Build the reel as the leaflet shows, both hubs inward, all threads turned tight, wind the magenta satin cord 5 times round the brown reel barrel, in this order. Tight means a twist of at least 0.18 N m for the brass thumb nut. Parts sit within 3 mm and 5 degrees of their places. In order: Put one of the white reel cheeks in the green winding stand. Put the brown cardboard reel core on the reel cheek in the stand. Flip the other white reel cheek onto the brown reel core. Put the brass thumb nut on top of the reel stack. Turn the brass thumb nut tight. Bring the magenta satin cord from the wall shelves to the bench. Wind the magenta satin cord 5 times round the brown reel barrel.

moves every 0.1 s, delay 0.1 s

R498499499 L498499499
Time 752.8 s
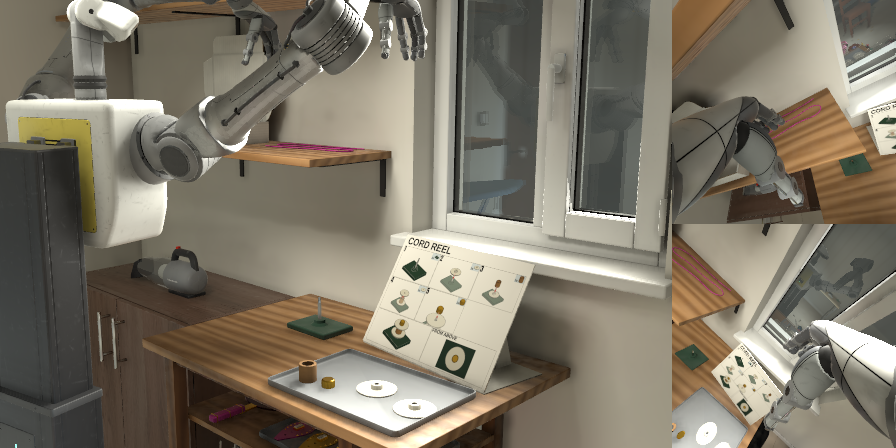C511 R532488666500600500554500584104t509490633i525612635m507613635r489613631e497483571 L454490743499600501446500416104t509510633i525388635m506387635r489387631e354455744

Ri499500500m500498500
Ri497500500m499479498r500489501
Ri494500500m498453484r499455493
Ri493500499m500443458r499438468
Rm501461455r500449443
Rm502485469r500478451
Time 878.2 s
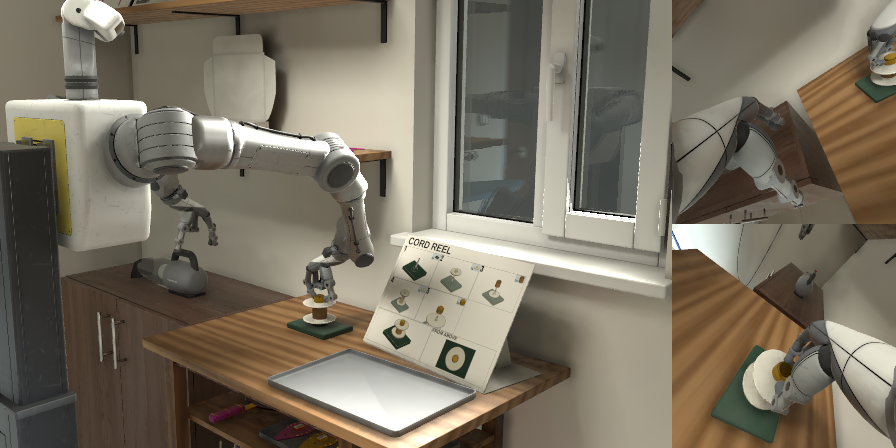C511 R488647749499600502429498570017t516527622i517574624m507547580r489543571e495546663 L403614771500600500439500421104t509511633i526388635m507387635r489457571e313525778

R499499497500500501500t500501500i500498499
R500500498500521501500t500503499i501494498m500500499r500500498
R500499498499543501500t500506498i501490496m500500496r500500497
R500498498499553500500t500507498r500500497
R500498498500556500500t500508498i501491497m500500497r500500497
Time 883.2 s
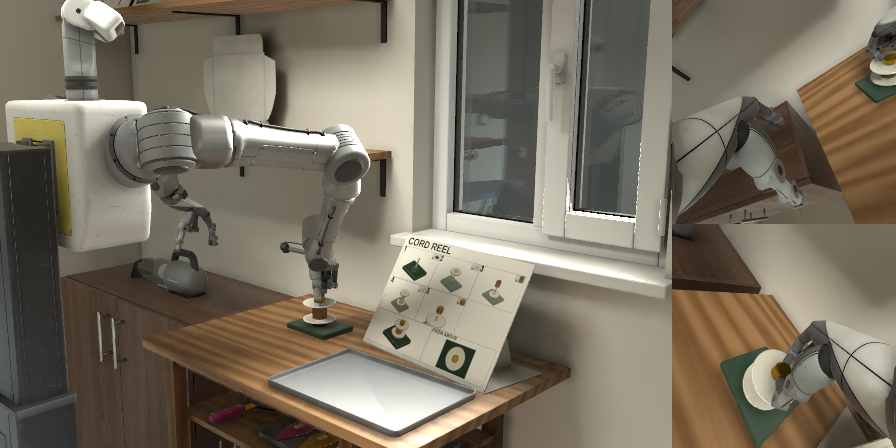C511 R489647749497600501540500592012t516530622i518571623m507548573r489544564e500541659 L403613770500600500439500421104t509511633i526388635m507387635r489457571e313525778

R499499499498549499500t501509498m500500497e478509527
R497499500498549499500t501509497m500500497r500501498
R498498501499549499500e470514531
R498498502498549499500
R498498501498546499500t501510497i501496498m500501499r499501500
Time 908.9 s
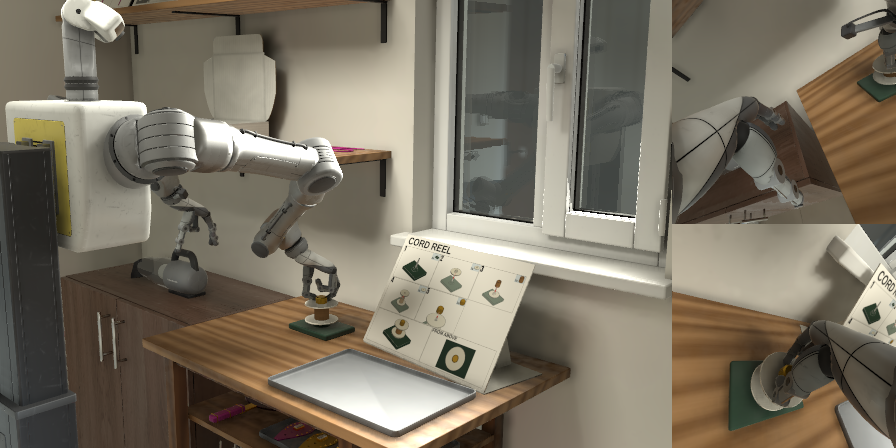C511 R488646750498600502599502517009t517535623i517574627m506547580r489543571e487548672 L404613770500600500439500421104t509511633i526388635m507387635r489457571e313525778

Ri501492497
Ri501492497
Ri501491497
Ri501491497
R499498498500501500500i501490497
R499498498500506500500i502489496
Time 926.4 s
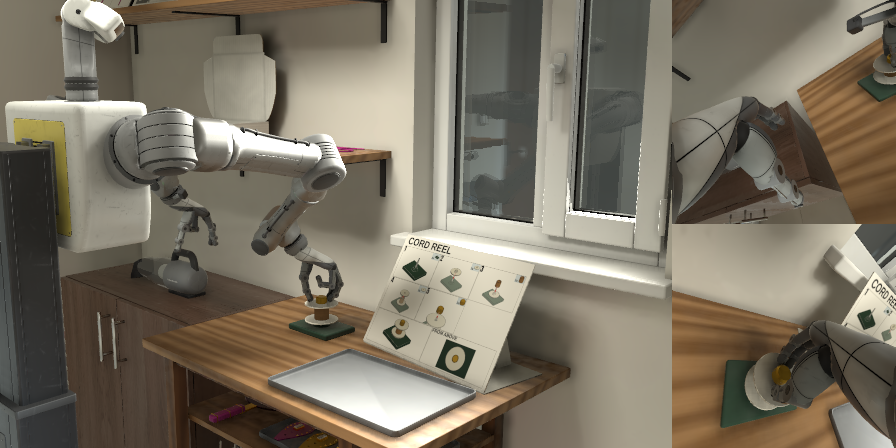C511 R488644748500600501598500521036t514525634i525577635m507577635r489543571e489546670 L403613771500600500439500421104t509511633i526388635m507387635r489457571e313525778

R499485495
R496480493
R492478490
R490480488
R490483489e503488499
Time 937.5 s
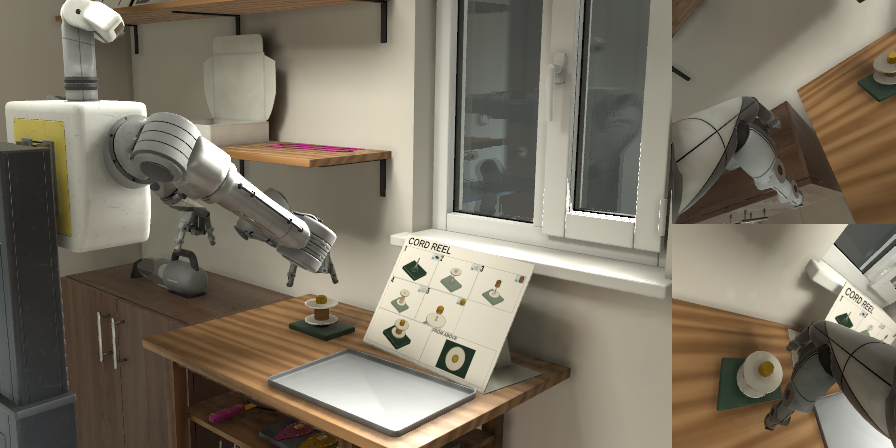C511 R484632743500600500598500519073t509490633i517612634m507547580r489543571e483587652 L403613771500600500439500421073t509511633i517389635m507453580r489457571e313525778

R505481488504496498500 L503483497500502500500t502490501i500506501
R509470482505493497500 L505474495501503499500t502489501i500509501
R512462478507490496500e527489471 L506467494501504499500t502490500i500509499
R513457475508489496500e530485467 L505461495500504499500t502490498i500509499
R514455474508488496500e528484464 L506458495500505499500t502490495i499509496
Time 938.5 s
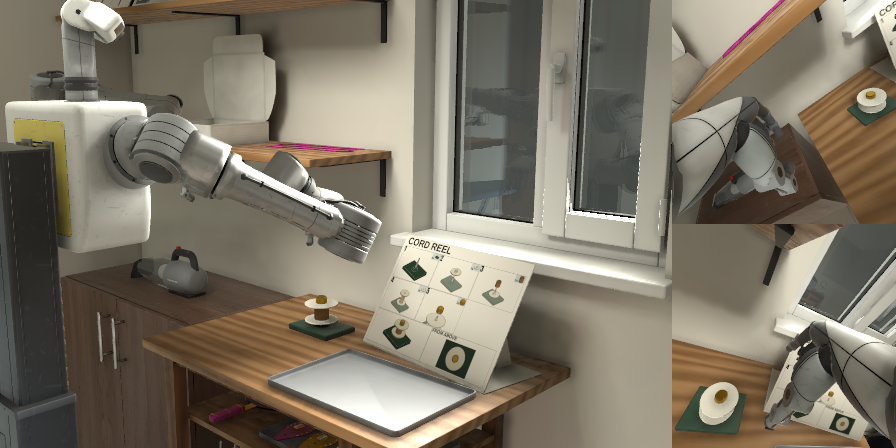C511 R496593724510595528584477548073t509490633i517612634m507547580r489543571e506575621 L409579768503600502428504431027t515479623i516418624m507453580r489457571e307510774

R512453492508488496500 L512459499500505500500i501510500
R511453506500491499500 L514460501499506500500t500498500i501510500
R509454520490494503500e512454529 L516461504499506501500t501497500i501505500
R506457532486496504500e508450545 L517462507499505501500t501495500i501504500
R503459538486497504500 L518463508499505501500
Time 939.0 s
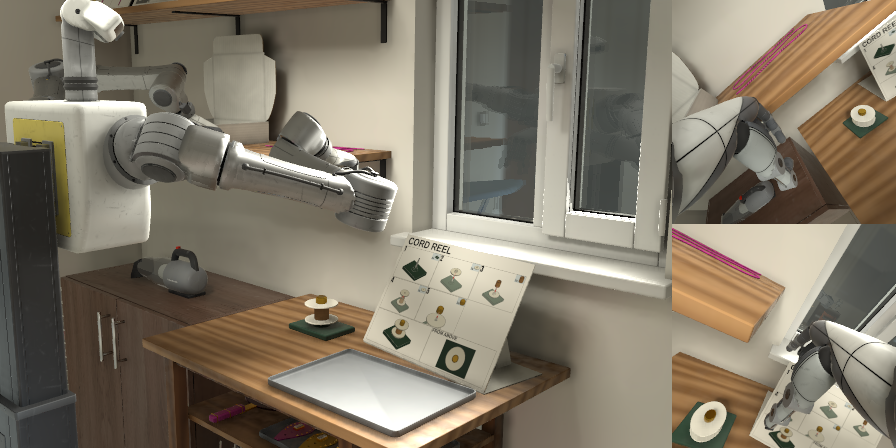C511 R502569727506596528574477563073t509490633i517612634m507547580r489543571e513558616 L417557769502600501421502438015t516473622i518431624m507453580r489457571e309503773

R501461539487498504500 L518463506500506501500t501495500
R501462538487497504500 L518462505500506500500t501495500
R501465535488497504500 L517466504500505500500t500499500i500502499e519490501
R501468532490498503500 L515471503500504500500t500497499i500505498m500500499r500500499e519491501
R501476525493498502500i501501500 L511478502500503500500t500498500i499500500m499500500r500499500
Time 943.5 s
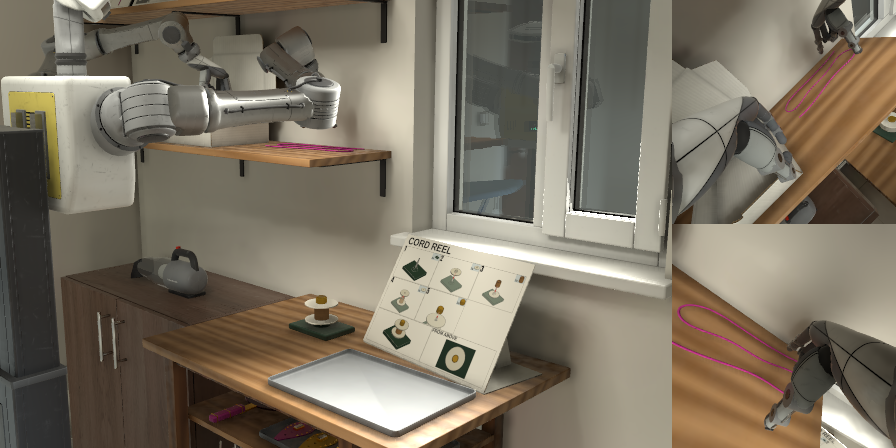C511 R487532788496600497571505570074t509490633i516612634m507547580r489543571e487514690 L413520809500600500414500449005t517465622i519434624m507453580r489457572e305484809

hold
hold
hold
hold
R499505498
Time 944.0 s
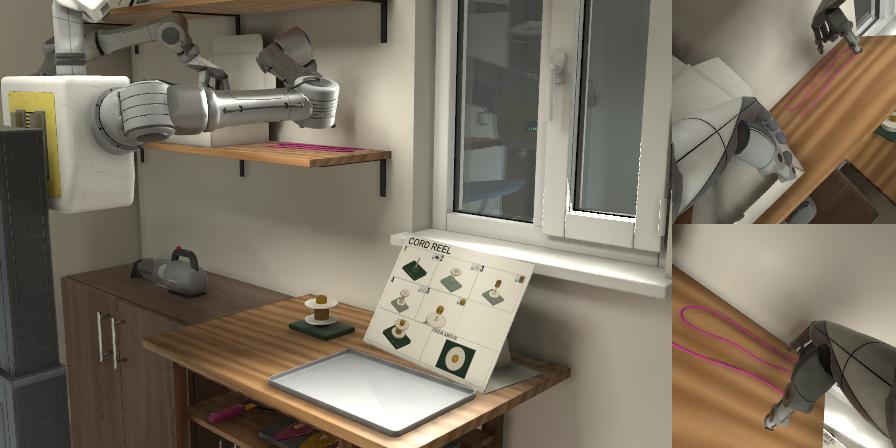C511 R486532789496600497571505570074t509490633i516612634m507547580r489543571e487514690 L413520809501600500414500449005t517465622i519434624m507453580r489457572e305484809

R498513500
R497519501 L499500500
R497520500
R498518499500499500500
R499512498
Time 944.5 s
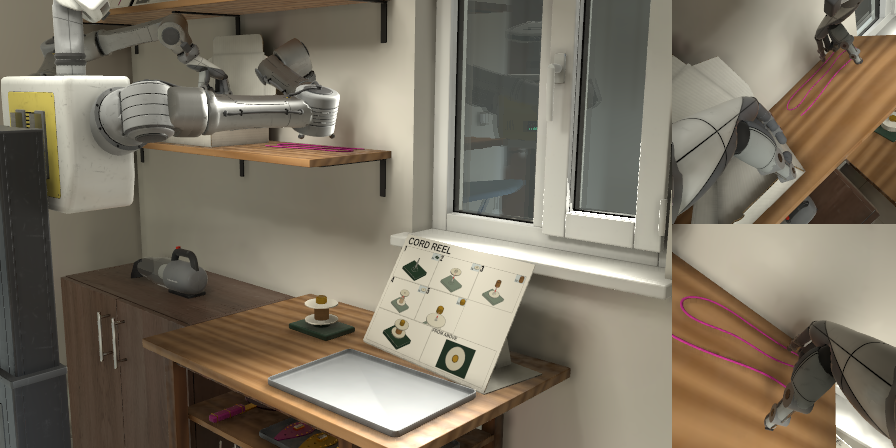C511 R485540789496600497571505570074t509490633i516612634m507547580r489543571e487518690 L412521810501600500414500449005t517465622i519434624m507453580r489457572e305484809

R500506498
hold
R499499498
hold
R500499498
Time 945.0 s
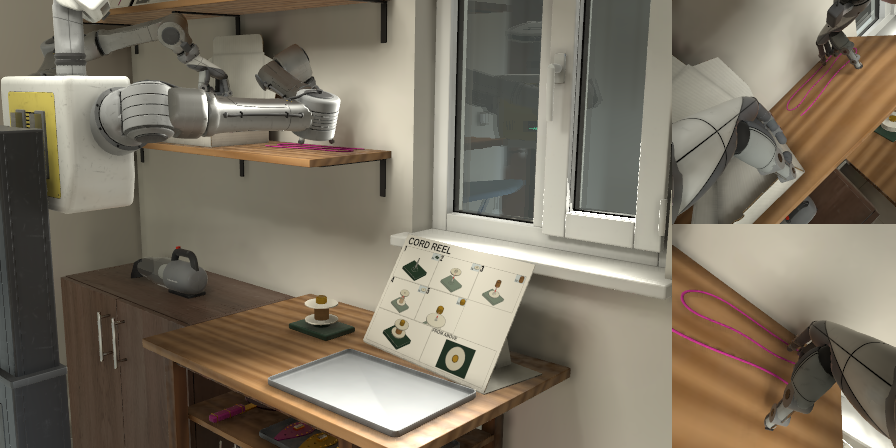C511 R485543789496600497570505571074t509490633i516612634m507547580r489543571e487521689 L412521810501600500414500449005t517465622i519434624m507453580r489457572e305484809

R500500498
R500501498
R500501498
R500501498
R500501498
R500501498
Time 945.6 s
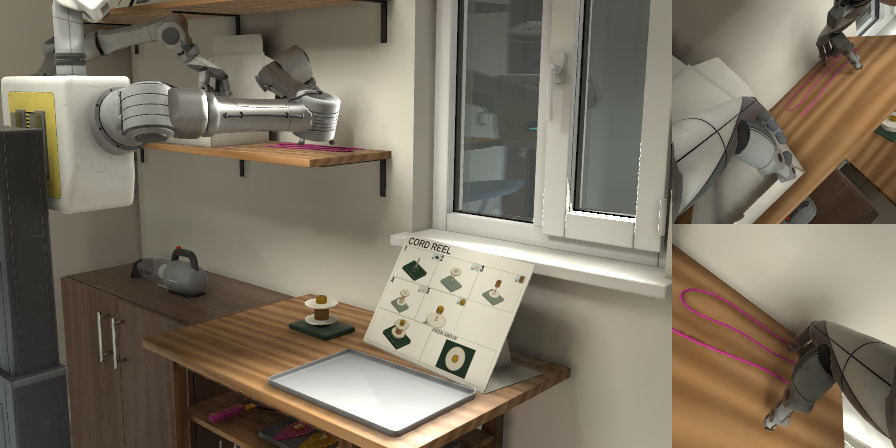C511 R485544789496600497570505571074t509490633i516612634m507547580r489543571e487521689 L413521810501600500414500449005t517465622i519434624m507453580r489457572e305484809

R500502497
hold
R500501498
R499501498
R499502498
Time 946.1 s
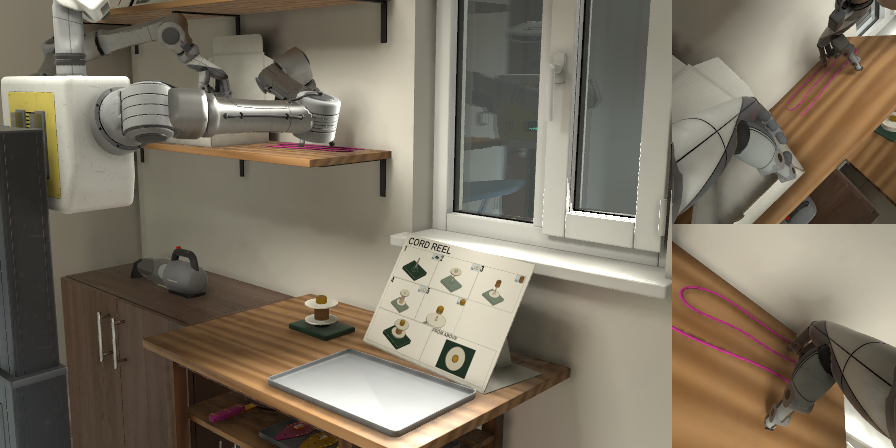C511 R485545789496600497570505571074t509490633i516612634m507547580r489543571e487522689 L412520810501600500414500449005t517465622i519434624m507453580r489457572e305484809

R500502498
hold
R500501498
R500501498
R500502498
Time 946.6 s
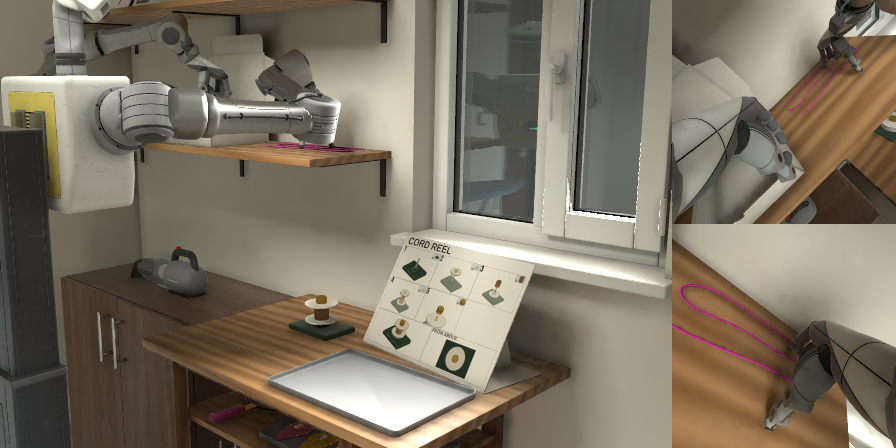C511 R485546789496600497570505571074t509490633i516612634m507547580r489543571e487523689 L412521810501600500414500449005t517465622i519434624m507453580r489457572e305484809

R500502498
hold
R500501498i501499500
hold
R500501498
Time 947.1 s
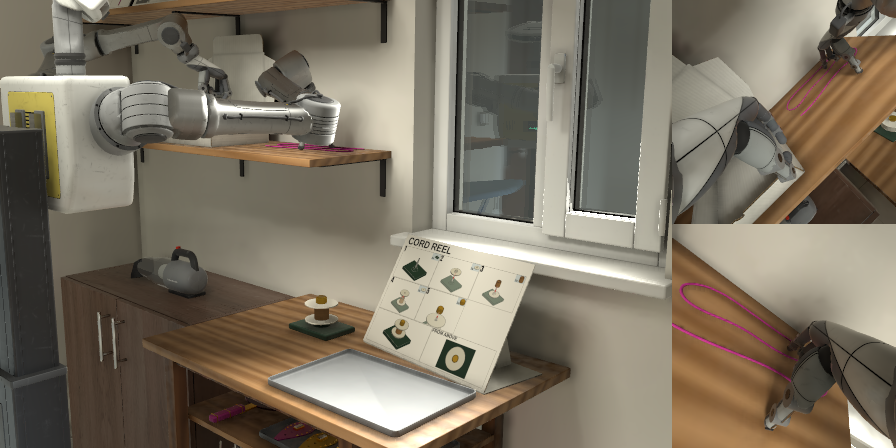C511 R485547789496600497570505571074t509490633i516613634m507547580r489543571e487523689 L412520809501600500414500449005t517465622i519434624m507453580r489457572e305484809

Ri501499501
hold
Ri501498501
R500501498
hold
R498499496
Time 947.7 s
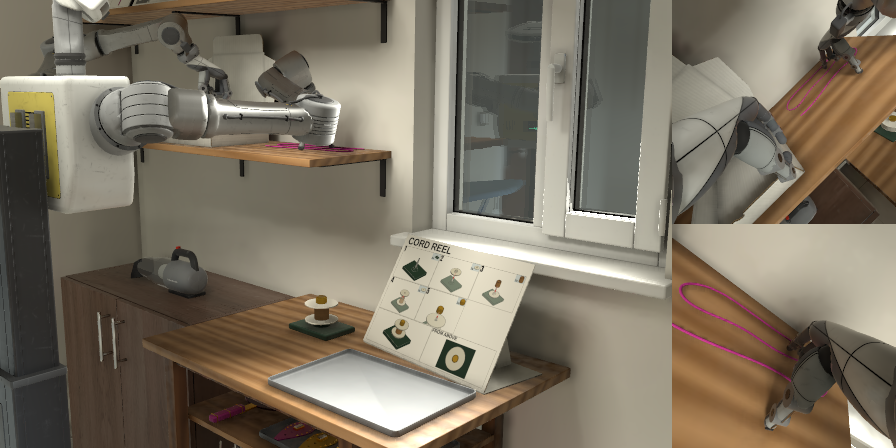C511 R485547789497600497570504571074t509490633i516613634m507547580r489543571e487523689 L412520810501600500414500449005t517465622i519434624m507453580r489457572e305484809

R495498493
R490498488
R485498483i500497500
R482499481
R482499480i499499500e504502492
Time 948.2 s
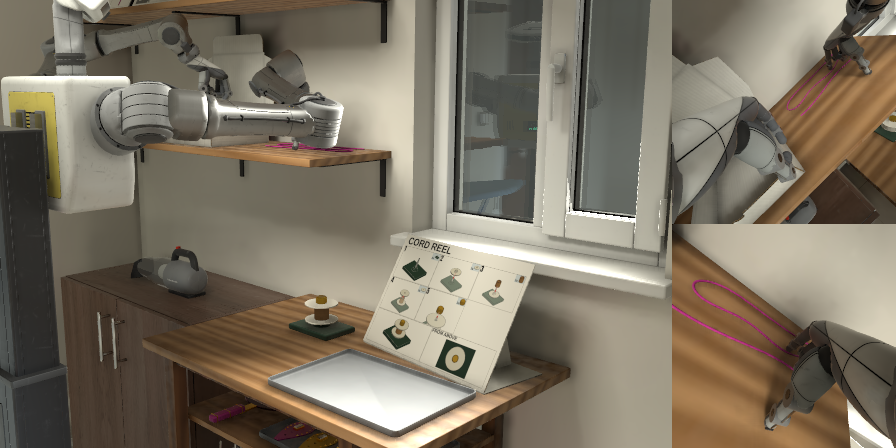C511 R480546784496600497570504571073t509490633i517610635m507547580r489543571e489524686 L413521810501600500414500449005t517465622i519434624m507453580r489457572e305484809

R482499480i499502500e504501492
R482499481e503501494
R482499481e502501496
R483498482499500500500e503494495
R489492489e503483496
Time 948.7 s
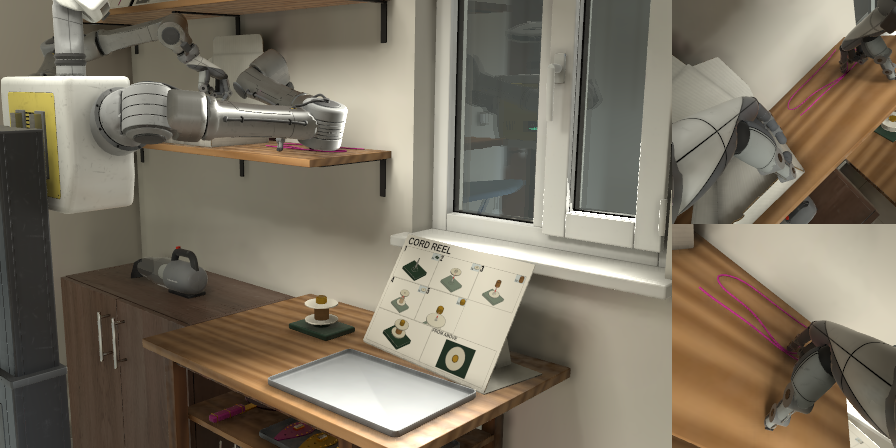C511 R471546775497600497570504571074t509490633i516613634m507547580r489543571e491525682 L413520810501600500414500449005t517465622i519434624m507453580r489457572e305484809

R497485498e501479500
R506486511
R513492523
R519496535
R524499541
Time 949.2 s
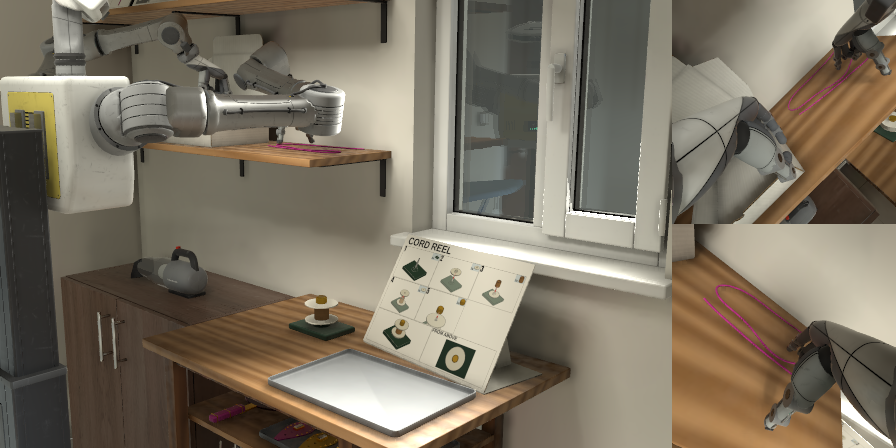C511 R473541780496600496570505571074t509490633i516612634m507547580r489543571e490518684 L412520809501600500414500449005t517465622i519434624m507453580r489457572e305484809

R524500542
R523500539
R518499530
R512499520
R507498509
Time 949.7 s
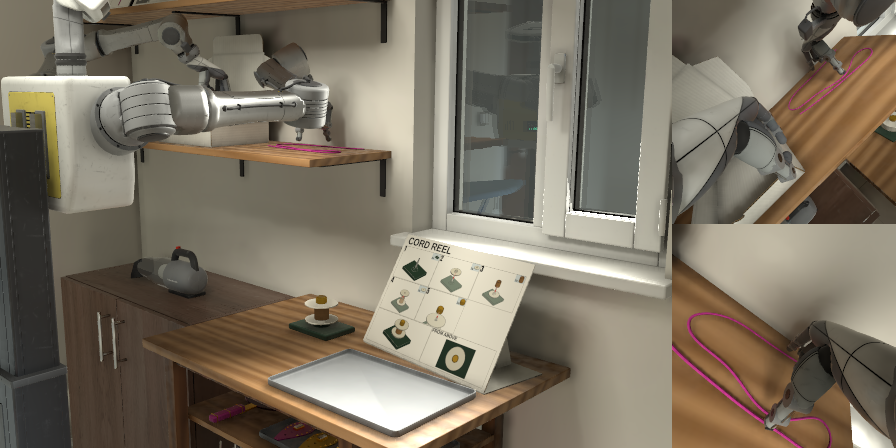C511 R484542802496600495570506571074t509490633i516612634m507547580r489543571e480514700 L412521810501600500414500449005t517465622i519434624m507453580r489457572e305484809

hold
hold
hold
hold
hold
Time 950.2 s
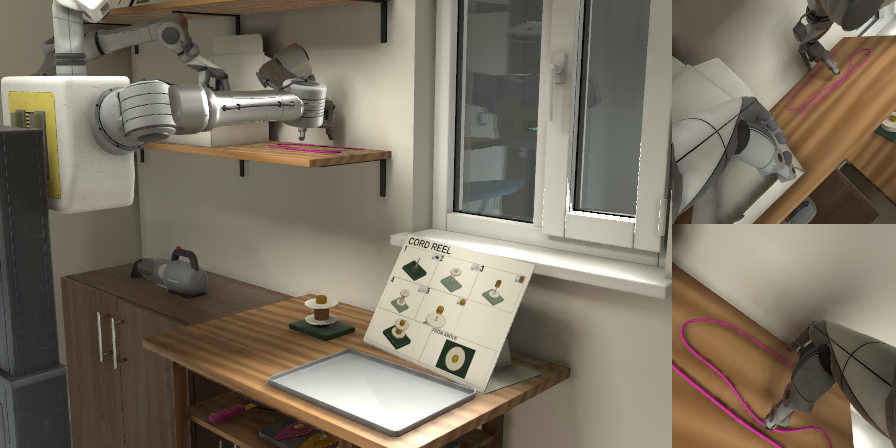C511 R485542803497600497570505571074t509490633i516612634m507547580r489543571e480515700 L413520809501600500414500449005t517465622i519434624m507453580r489457572e305484809

R499499499
R498499499
hold
hold
hold
R508500490500500501500
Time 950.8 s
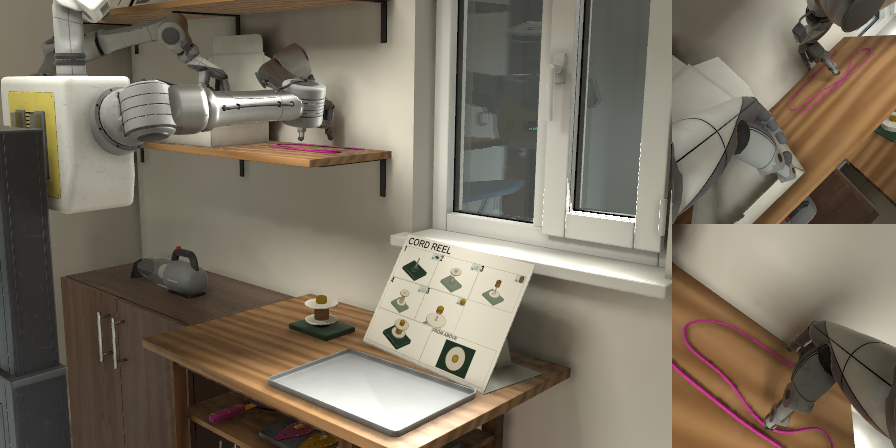C511 R484542803497600497570505571074t509490633i516612634m507547580r489543571e479515700 L412520810501600500414500449005t517465622i519434624m507453580r489457572e305484809

R517500483499500501500
R523500477499500502500
R524500476499500502500
R518502481499500501500
R510505488
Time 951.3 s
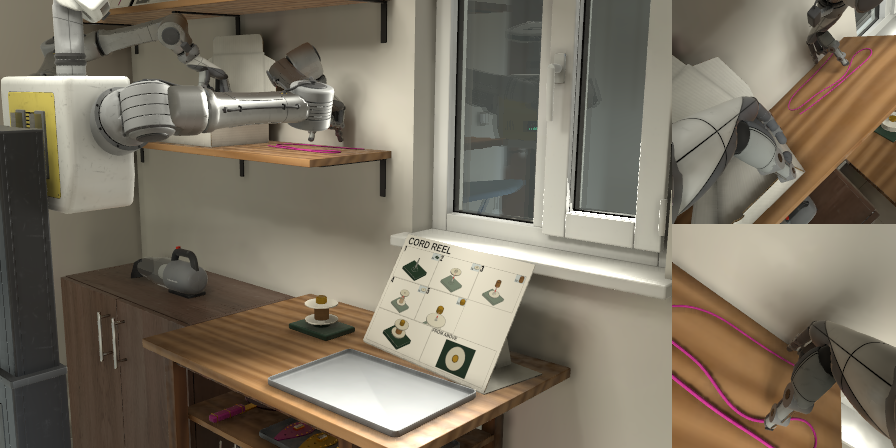C511 R493542795494600495570507571074t509490633i516612634m507547580r489543571e485516693 L413520810501600500414500449005t517465622i519434624m507453580r489457572e305484809

R503507495
R500508496
R494505491
R488501485
R484499482
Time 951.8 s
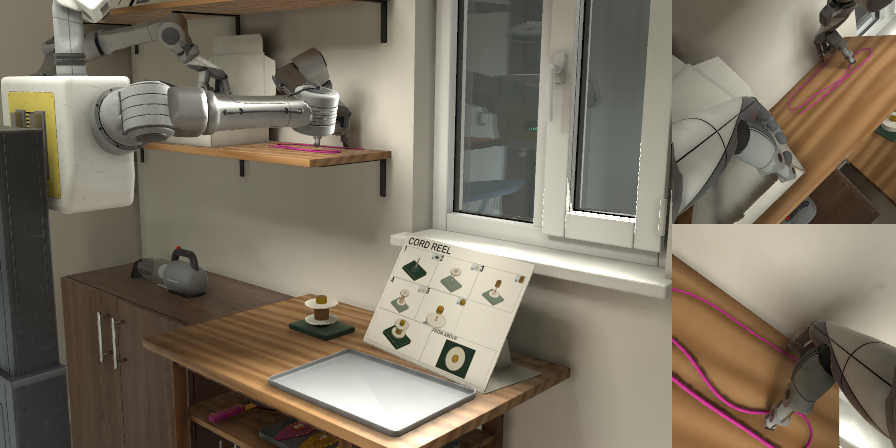C511 R495546792494600494570508571074t509490633i516612634m507547580r489543571e487519689 L412521810501600500414500449005t517465622i519434624m507453580r489457572e305484809

R483499480
R482499481
R482499482499500501500 L501499498
R484497483 L510500497
R487494486t501505501i500499500 L522501495
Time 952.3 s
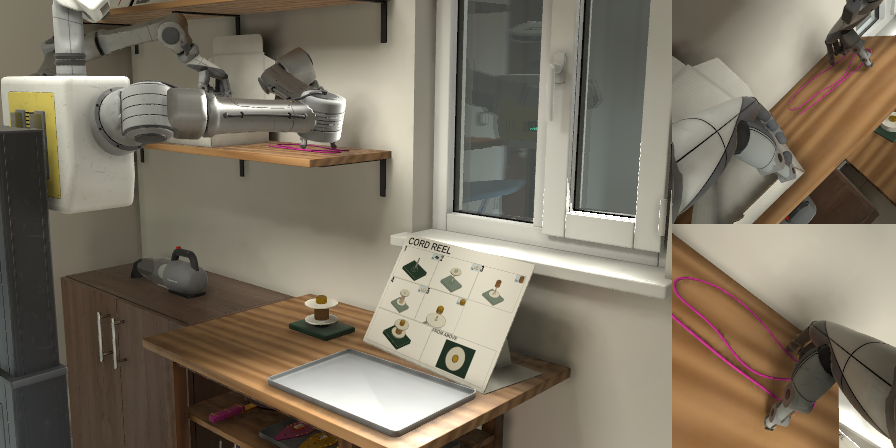C511 R486546782494600495570507571074t509490633i516612634m507547580r489543571e491521683 L413520809501600500414500449005t517465622i519434624m507453580r489457572e305484809

R497487492t501508501i500495501 L537502492
R509481496500500501500t502511501i500493501 L547503490
R522481489503500502500t502510500i500491500 L552504490
R532483479506500502500t502510499i500490500 L554505489501500500500
R538483470508500503500t502510495i500490499 L554507489
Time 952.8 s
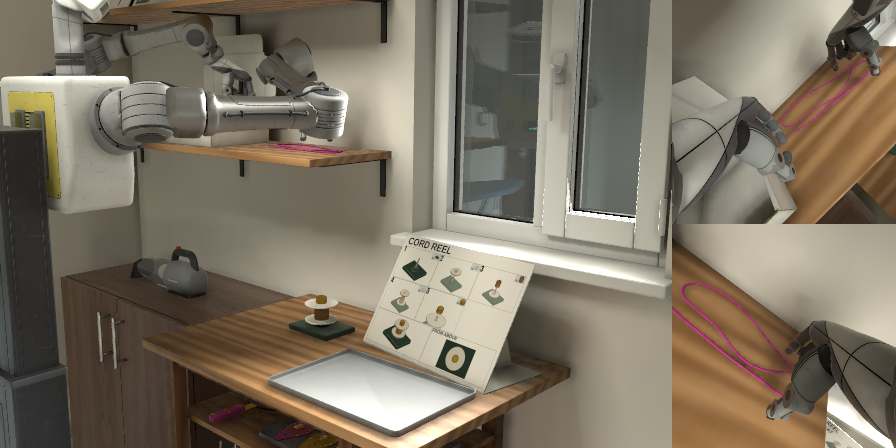C511 R487539778493600496570508571057t511502634i516603635m507547580r489543571e493519679 L432522807500600499414499449005t517465622i519434624m507453580r489457572e326484811

R542482467508501503500t502510492i500490495e513500460 L554508490501499499500
R541483468508501503500t503510490i500490492e511499463 L553509493501498499500
R538484472507500503500t502509493i500491490e508499468 L552511496501498499500
R529488479506500502500t502509496i500491493 L549513498501498499500
R519491486504500502500t501507499i501491497 L545511499501498498500
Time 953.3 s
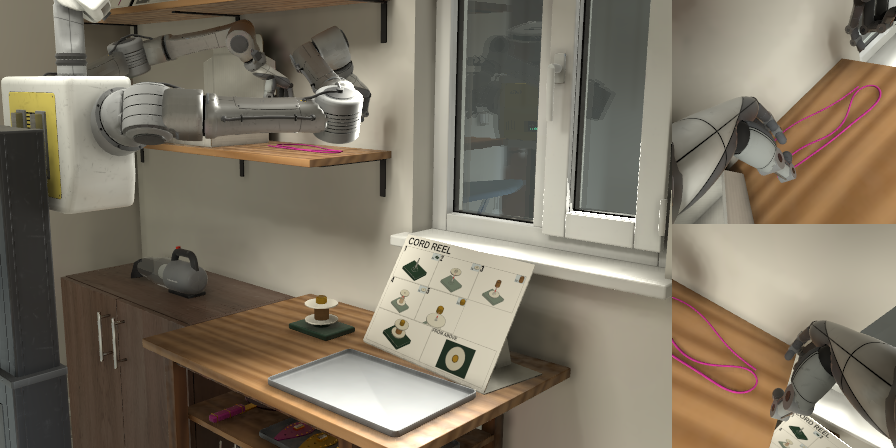C511 R509531763487599510570501571031t514519623i516585627m507547580r489543571e499519659 L462528804499600500415499447005t517465622i519434624m507453580r489457572e355487806

R508495493i501490500 L534508500501498498500
Ri501490500 L522505500
R497498500t501502500i501495500 L509502500
Rt501504500i501494500
Rt501506500
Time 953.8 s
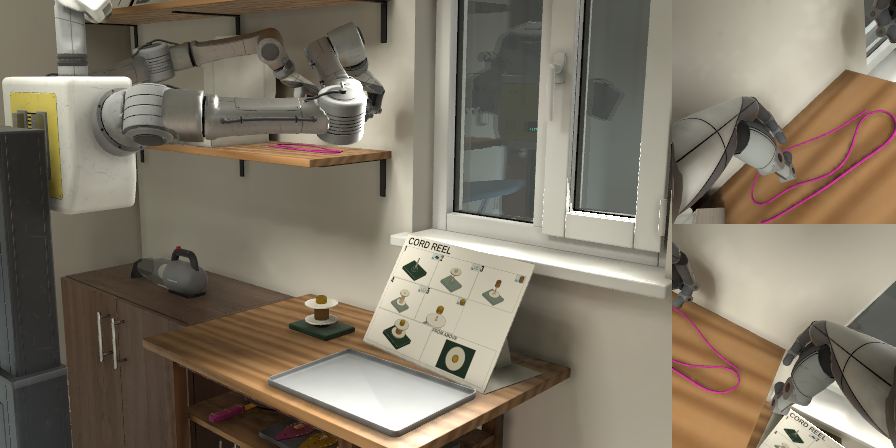C511 R515528760485598514570500571017t516526622i518571624m507547580r489543571e500519654 L479532804499600500417499445005t517465622i519434624m507453580r489457572e371490799

Ri500496500
Rt501505500
Rt500501500i500497499
R498499500t500506498i501493497m500500498r500501498 L498499500
R497499501t500502500i500500499m500499500r500501500
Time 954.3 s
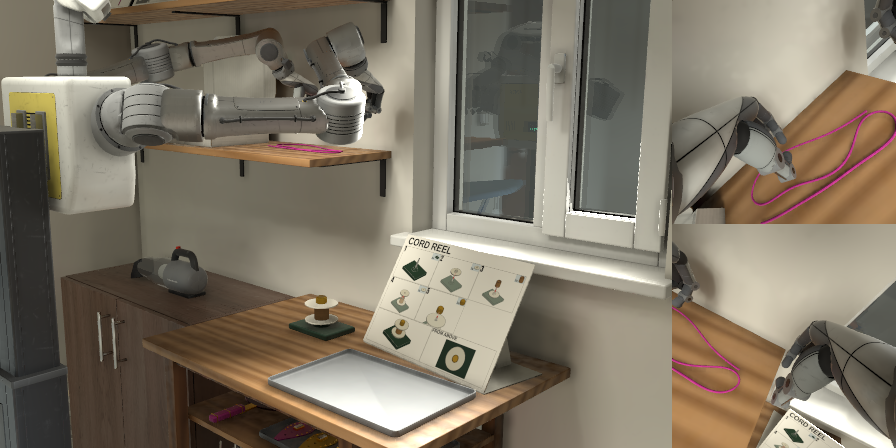C511 R515528760485598514570500571008t517533622i518567624m507547580r489543571e500519654 L479532804500600500417500445005t517465622i519434624m507453580r489457572e371490799

Ri500502501m500500501r500500501
hold
hold
hold
L502506500500502500500
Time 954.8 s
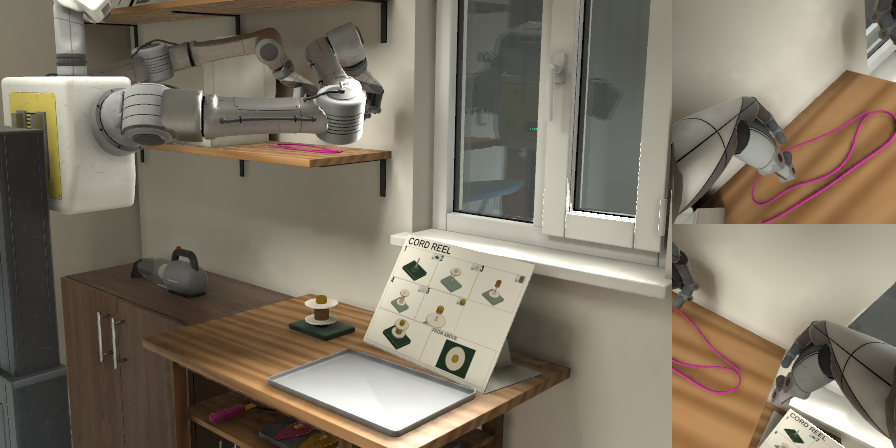C511 R515528760486598514570500571005t517535622i519566624m507547580r489543572e500519654 L479532804500600500417500445005t517465622i519434624m507453580r489457572e370490799

L507514500500504499500
L512521501500505499500
L513525502500506499500
L512524501500506499500
L509519501501505498500
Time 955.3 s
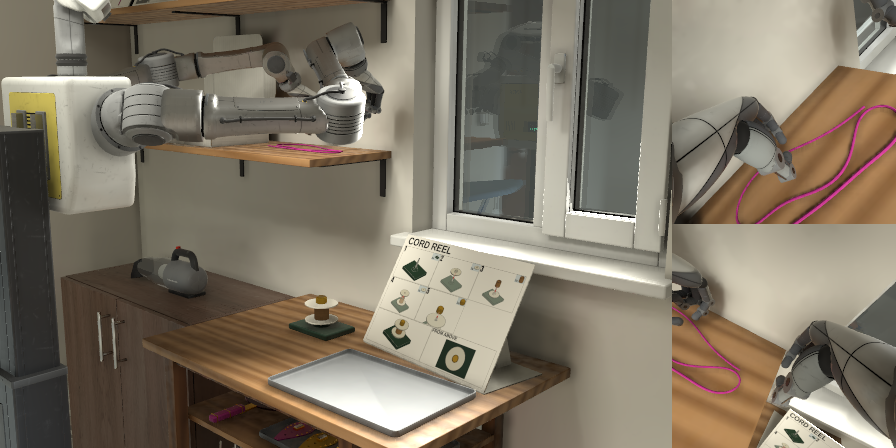C511 R515529760486598514570500571006t517535622i519566624m507547580r489543572e500519654 L486543805500600500412501453005t517465622i519434624m507453580r489457572e375498798

L505514499
L500511499500501499500
L498507499
L498505500500500500500
L498503500
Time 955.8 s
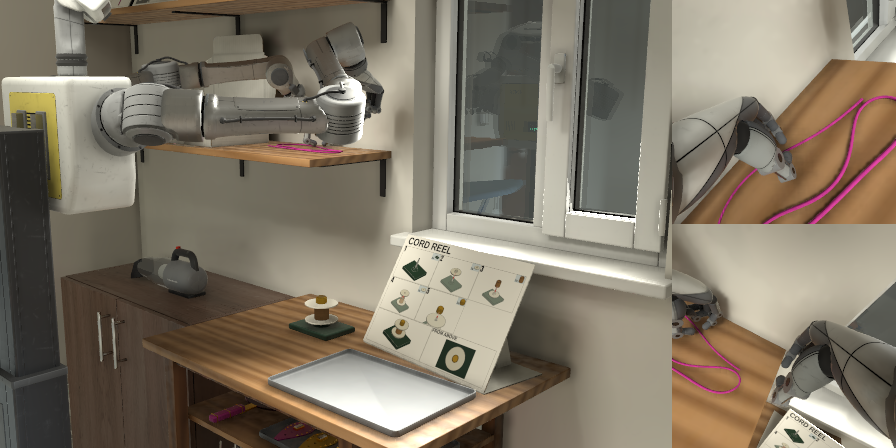C511 R515528760486598514570500571006t517535622i519566624m507547580r489543572e500519654 L488549804502600501410502456005t517465622i519434624m507453580r489457572e376502798

hold
hold
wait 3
L497498500
hold
hold
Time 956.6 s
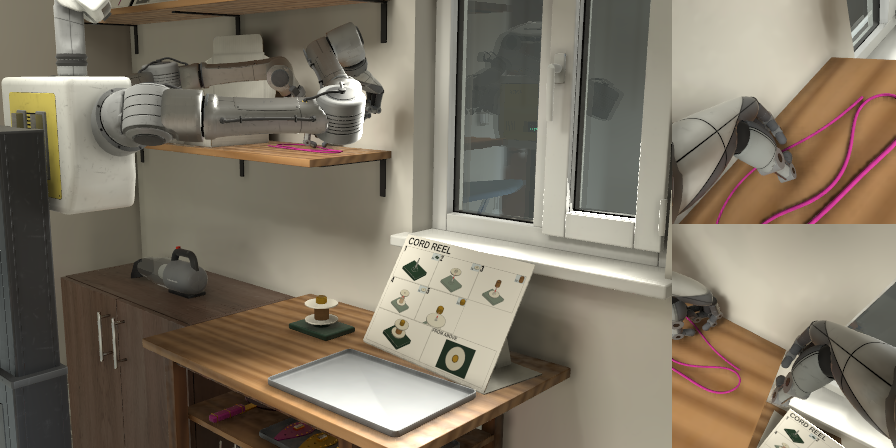C511 R515528760486598514570500571006t517535622i519566624m507547580r489543572e500519654 L488549805502600501410502456005t517465622i519434624m507453580r489457572e376502798

hold
L497499499t500497500i500504500
Lt501495500i500505500
Li501506500
Lt501495500i501506500
L498499500t501495500i501506499
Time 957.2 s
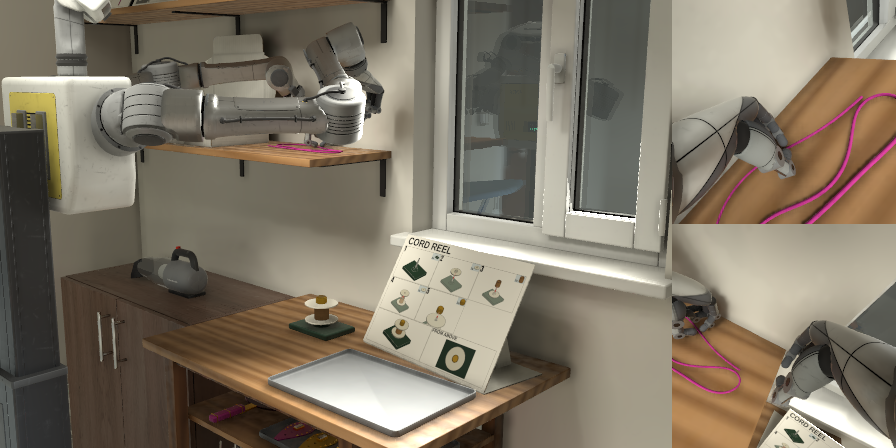C511 R515528760486598514570500571006t517535622i519566624m507547580r489543572e500519654 L487549804502600501410502456000t518460622i519439624m507453580r489457572e376502798

L498500500t501495500i500505499
Lt501495500i500505499
Lt501495500
Lt501494500i501505499
Lt501497499i501503499
Lt501494497i501506497m500500498r500500498
L498498500t501490495i501510494m500500496r500500497
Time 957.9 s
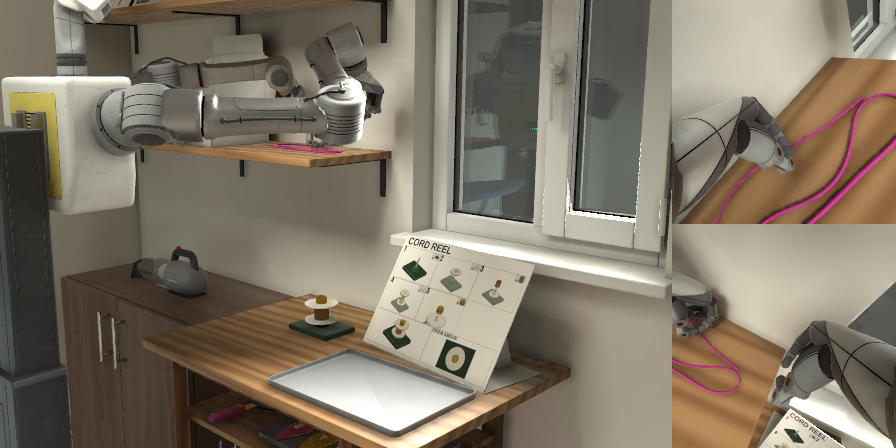C511 R515528760486598514570500571006t517535622i519566624m507547580r489543572e500519654 L487549804502600501410502456000t519455624i520444625m507453580r489457572e376502798

L498496500t501490495i502510494r500500497
L497494500t501489495m500500497r500500497
L497494500499500499500t501489495m500500497r500500497
L496493500496499498500t501489495m500500497r500500497
L495491501493499496500t501490495m500500497r500499497
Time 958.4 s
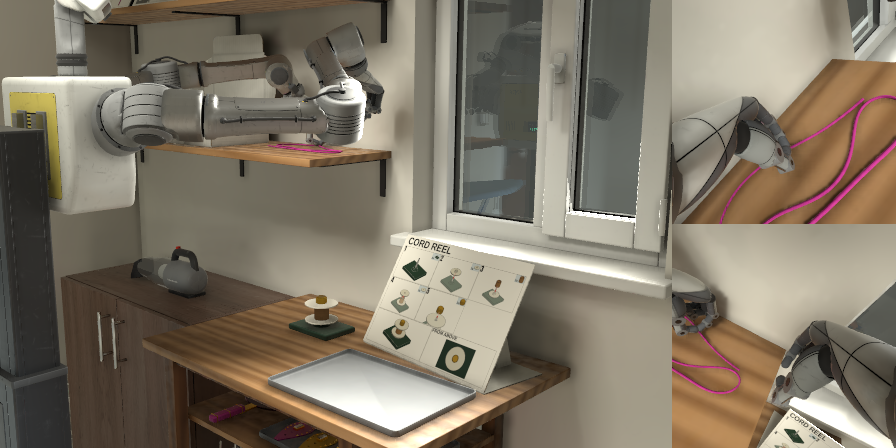C511 R515528760485598514570500571006t517535622i519566624m507547580r489543572e500519654 L487548805502600500410502456000t519455623i521444624m507453575r489457567e375501799

L494489502490498494500t501490495m500500497r500499497
L493488503488497493500t501490495m500500497r500499497
L493486503486497492500t501489496m500500497r500499497
L492487502485497492500t501489496m500499497
L492487503485497492500t501490496r500499498
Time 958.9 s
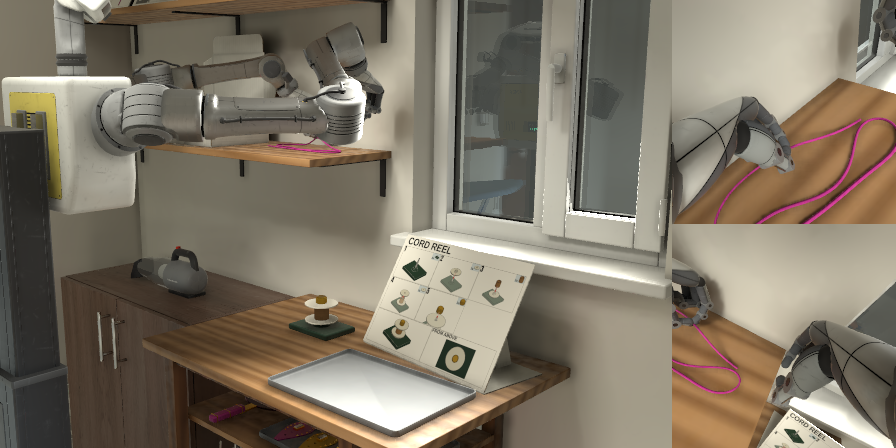C511 R515528760486598514570500571006t517535622i519566624m507547580r489543572e500519654 L486542805513597482413503451000t519455623i521444624m507453570r489455562e369504803

L493487503486498492500t501490495m500499498r500499499
L494489502489498494500t501490495
L496492500492498495500t501490495r500499500
L497496499495499497500t501490495
L498498500t501490495
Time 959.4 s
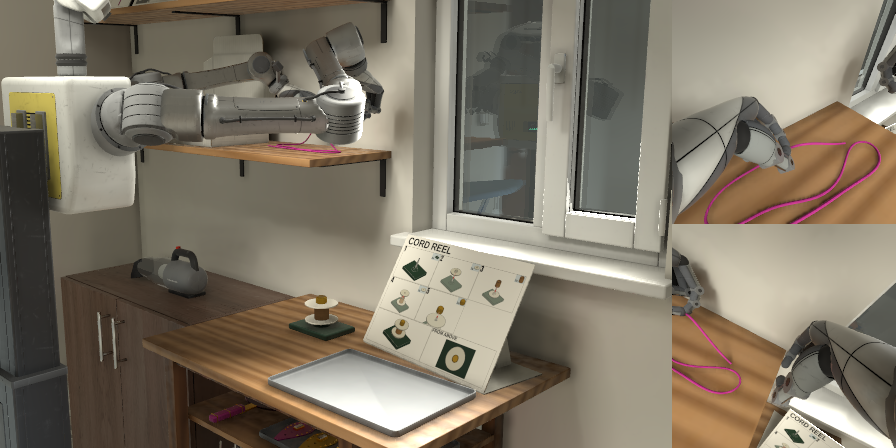C511 R514528760486598514570500571006t517535622i519566624m507547580r489543572e500519654 L483536806527588461415502447000t519455623i521444624m507452567r489453560e363510807

Lt501490495
L498499499t501490495
Lt501490496
R495501503500501499500t500499500i500501500 Lt501490496
R490505510499502498500 Lt501490496
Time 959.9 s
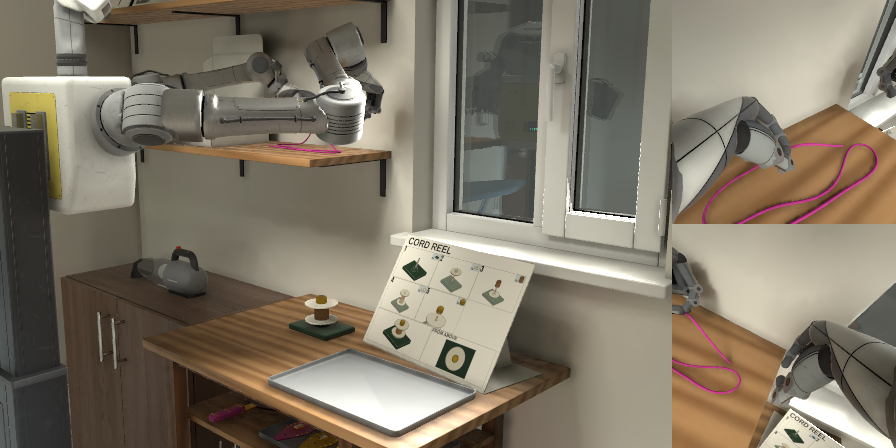C511 R514529761486598514571500571006t517535622i519566624m507547580r489543572e500519655 L483536806527588460415502447000t519455623i521444624m507452567r489453560e362510807

R485510518497502496500 Lt501490495
R481514524496502495500 Lt501490495
R478516526495503495500i499500500 Lt501490495
R478517526495503495500 Lt501490496
R478516526496503494500 Lt501490496
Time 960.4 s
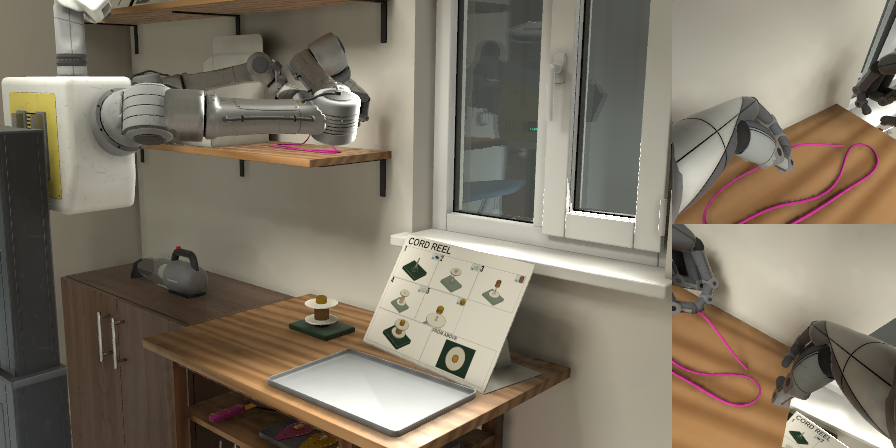C511 R506536771493599508574500568007t517534622i518567624m507547580r489543572e498520665 L483536806527588460415502447000t519455623i521444624m507452567r489453560e363510807

R479516525496503494500 Lt501490496
R482515521497502495500 Lt501490495
R487513514498502497500 Lt501490495
R491511509 Lt501490496
R494511505 Lt501490496
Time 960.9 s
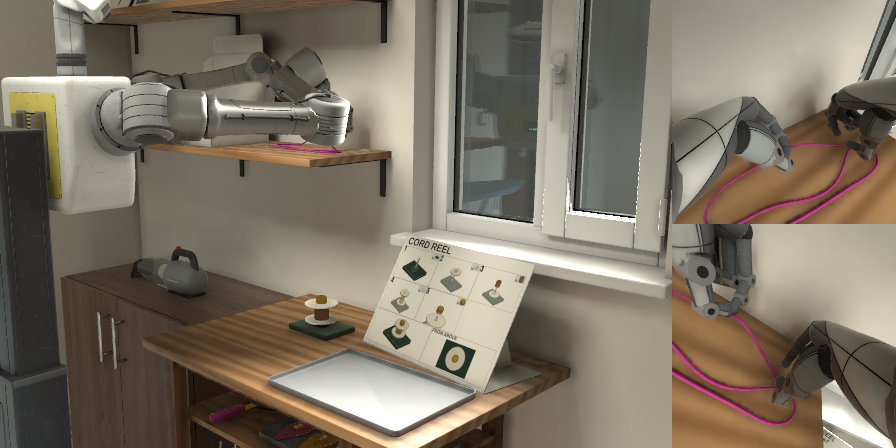C511 R498544783501600502577498564007t517534622i518567624m507547580r489543572e492523680 L483536806527588460415502447000t519455623i521444624m507452567r489453560e362510807

R496510502 Lt501490496
R497508500 Lt501490495
R498505499 Lt501490495
Lt501490496
Lt501490496
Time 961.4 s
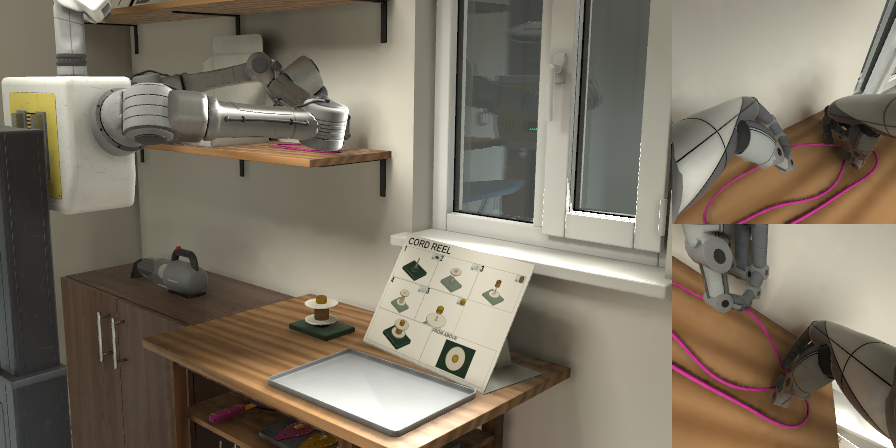C511 R497549784501600502577498564007t517534622i518567624m507547580r489543572e491526681 L483536806527588460415502447000t519455623i521444624m507452567r489453560e362510807

R499499499 Lt501490496
Lt501490495
Lt501490495
Lt501490496
R499498497 Lt501490496
Re500497501 Lt501490496
Lt501490495
Lt501490495
Lt501490496
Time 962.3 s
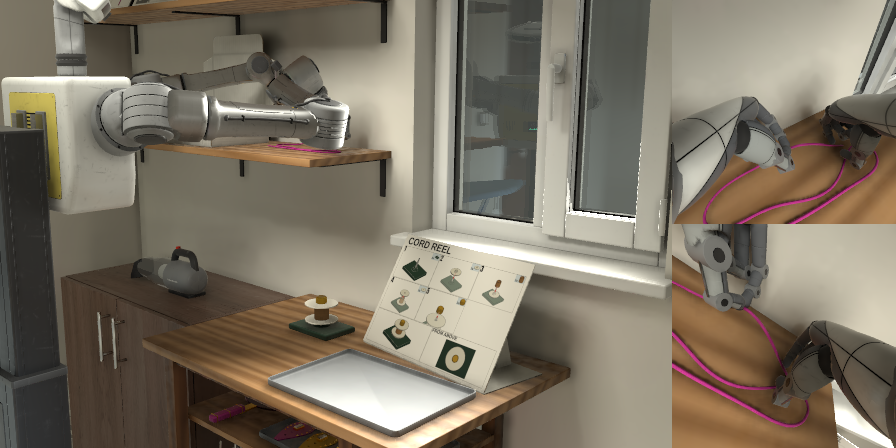C511 R497549784501600502577498564007t517534622i518567624m507547580r489543572e492525681 L483536806527588460415502447000t519455623i521444624m507452567r489453560e362510807

Rt500501500i500498500 Lt501490496
Rt501505500i501495500 Lt501490496
Ri501495500 Lt501490495
Rt501505500i501494500 Lt501490495
Rt501505500i501494500 Lt501490496
Rt501505500i500494499 Lt501490496
Rt501505500i500495499 Lt501490496
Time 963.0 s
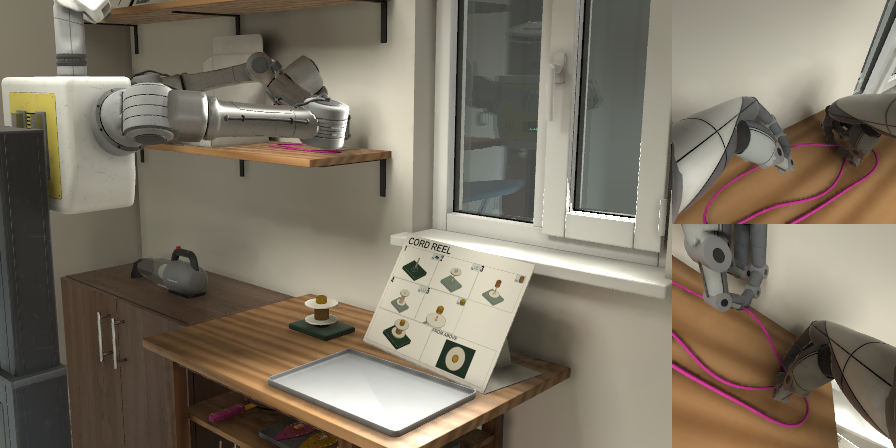C511 R497549784501600502577498564000t518541622i520560624m507547580r489543572e492525681 L483536806527588460415502447000t519455623i521444624m507452567r489453560e362510807

Rt501505500i501494499 Lt501490495
Rt501506500 Lt501490495
Rt501505498i501495497m500500499r500500499 Lt501490496
Rt502511495i502488493m500500497r500500497 Lt501490496
Rt502516492i503483490m500500496 Lt501490496
Rt502516493r500500497 L499502499t500495497i500505496m500500503r500501502
